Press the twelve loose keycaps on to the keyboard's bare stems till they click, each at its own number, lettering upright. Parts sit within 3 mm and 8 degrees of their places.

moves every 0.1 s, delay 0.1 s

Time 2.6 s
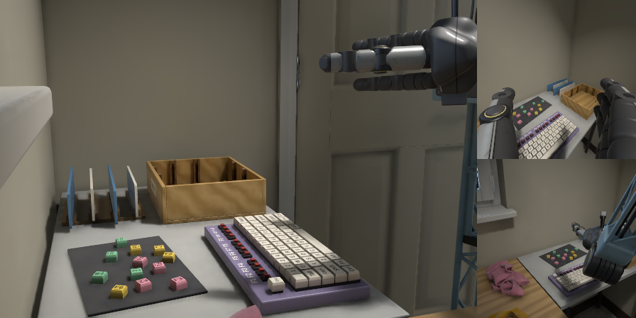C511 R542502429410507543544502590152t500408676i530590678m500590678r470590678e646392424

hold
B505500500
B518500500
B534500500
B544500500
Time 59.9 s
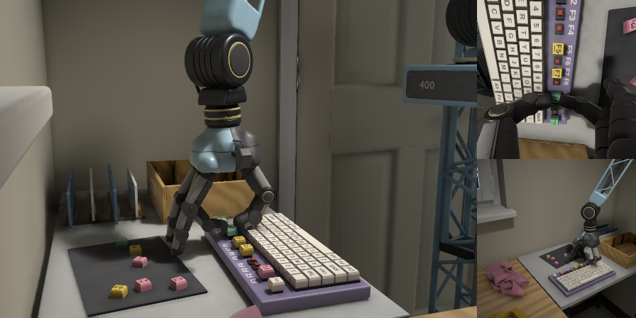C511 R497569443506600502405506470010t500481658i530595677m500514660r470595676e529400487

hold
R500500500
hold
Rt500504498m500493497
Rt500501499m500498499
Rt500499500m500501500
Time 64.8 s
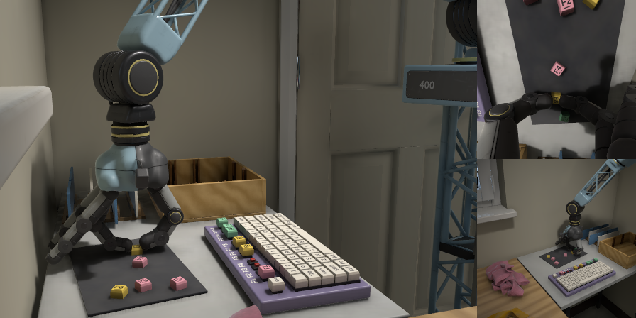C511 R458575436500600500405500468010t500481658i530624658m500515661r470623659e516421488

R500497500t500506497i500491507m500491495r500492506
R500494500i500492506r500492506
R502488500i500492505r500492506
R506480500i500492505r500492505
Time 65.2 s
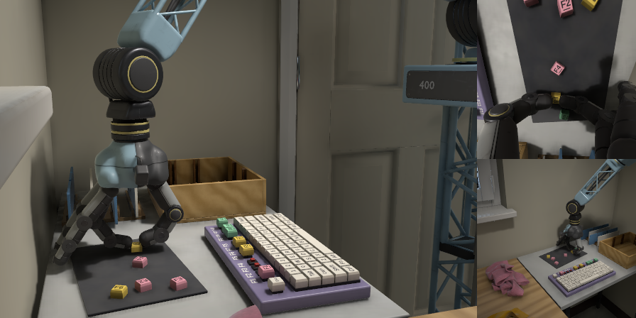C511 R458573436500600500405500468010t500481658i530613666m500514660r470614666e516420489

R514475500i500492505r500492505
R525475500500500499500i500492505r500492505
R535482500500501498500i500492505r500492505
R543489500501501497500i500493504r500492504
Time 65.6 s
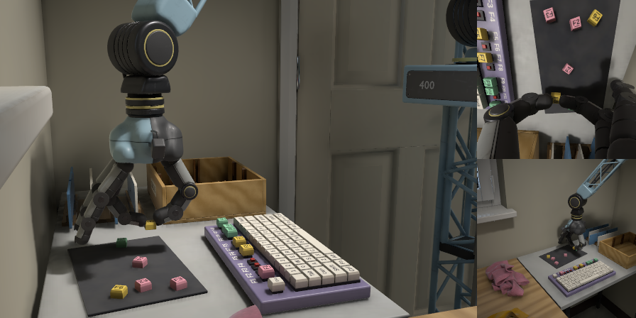C511 R466564437501600500405501468010t500481658i530604672m500514660r470605672e522410490

R548495500e514479498
R550499499501500498500
R546501500500501497500i500498501r500496501
R541502499
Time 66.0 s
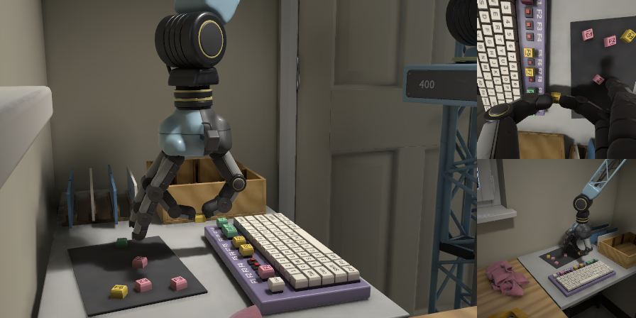C511 R487562437503600501405503469010t500481658i530599675m500514660r470598675e528400488

R531502500501501498500
R521502500
R511502500
R504501501500500499500
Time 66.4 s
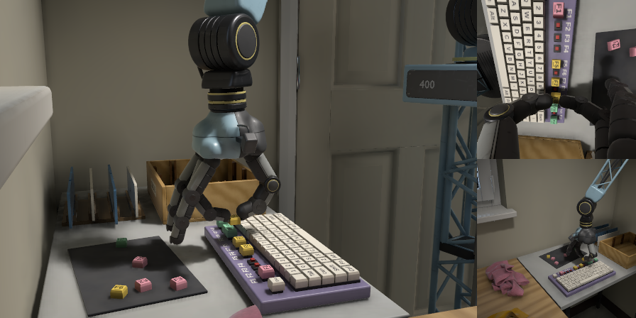C511 R499563437505600502405505470010t500481658i530598676m500514660r470594676e533396485

hold
hold
R499504499
R499508498500499500500
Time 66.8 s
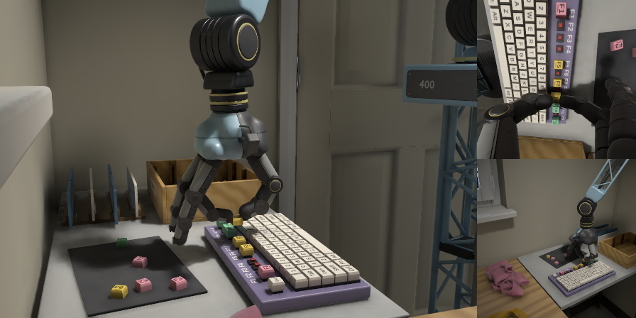C511 R500563437506600502405506470010t500481658i530598676m500514660r470594676e533396485

R499512498
R499513499
R500510500
R500507501
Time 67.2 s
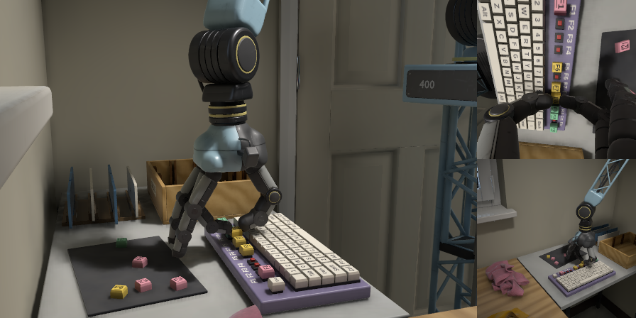C511 R499568436506600502405506470010t500481658i530598676m500514660r470594676e530399483

R500504501
R500503500
R500502500
hold
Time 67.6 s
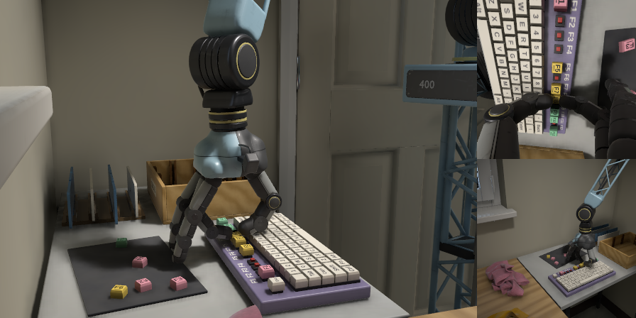C511 R499570437506600502405506470010t500481658i530598676m500514660r470594676e529400482

hold
Rt500503498m500495498
Rt500500501m500499500
Rt500499500m500501500
hold
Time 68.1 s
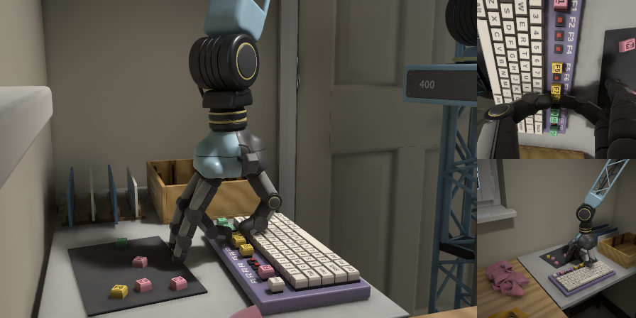C511 R499570437506600502405506470010t500481658i530598676m500515661r470594676e529400482

Rt500498500m500502500
Rt500498500i500502499m500502500r500502499
Rt500496501m500503500
Rt500495501
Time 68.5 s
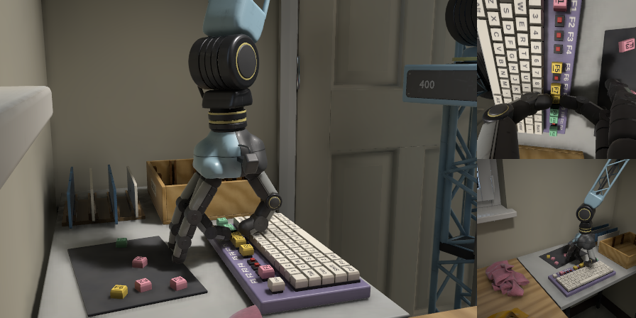C511 R499570437506600502405506470012t500480657i530598675m500516661r470594676e529401482

hold
Rt500495501m500501500
R501499500
R501496500
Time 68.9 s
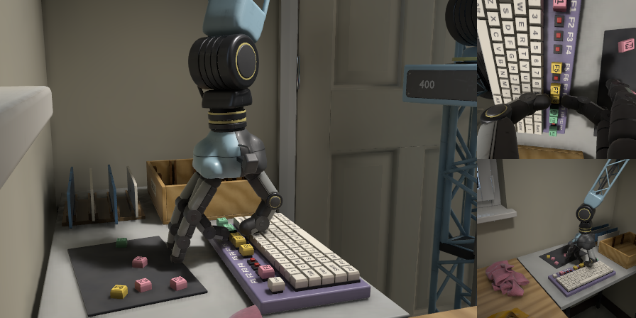C511 R499570436506600502405506470017t500478657i530599675m500518661r470596675e529401482

R497492499500501500500t500497502
R491488497499504501500t500501501i500509495m500501500r500510495
R483488495499508502500t500503500i500515490r500515492
R475492492499512503500t500504499i500520487r500521487e499502498
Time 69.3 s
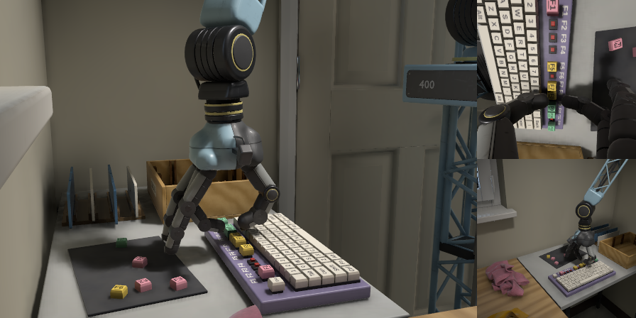C511 R497566436505600501404505474020t500475659i530603673m500519661r470600673e530399483

R467497488500514503500e496508494
R462500487500515503500i500511491m500500499r500511492
R459500486500516504500i500505495r500507495
R459500485500516505500i500505496r500505496
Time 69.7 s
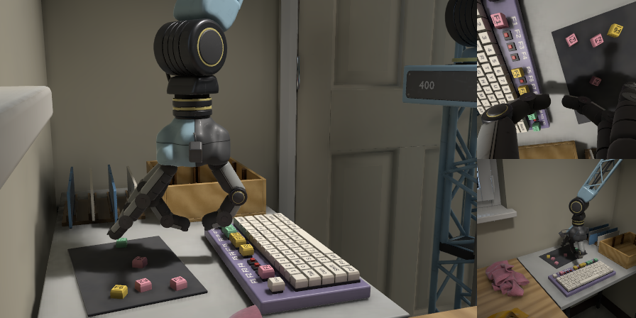C511 R482565430501600500400501495018t500478658i530620661m500519660r470618662e529402480

R462503486500515505500i500503497r500505497
R467507488500514505500i500503497
R475509491500512504500i500505496r500502498
R484507494500508503500i500505496
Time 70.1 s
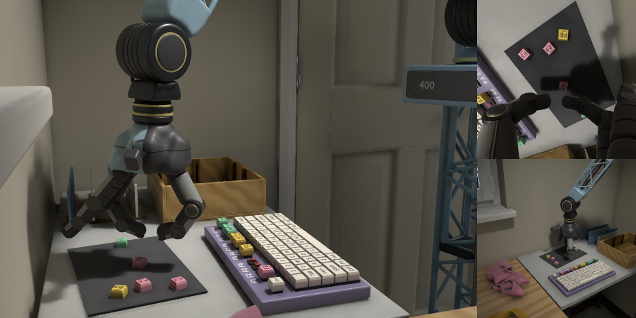C511 R466567425495600501402495518017t500478658i530618663m500519660r470624657e527408472

R491504498500504502500i500508493
R496501499i500504496r500501499
hold
hold
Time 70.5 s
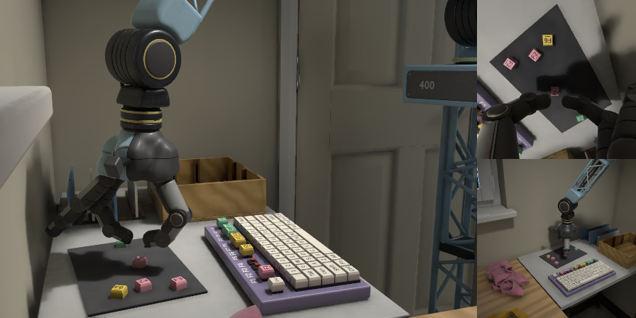C511 R462568423493600502403493523017t500478658i530624657m500519660r470624657e526411469

R501500500
R501503501
R501508501
R501513501e494509501
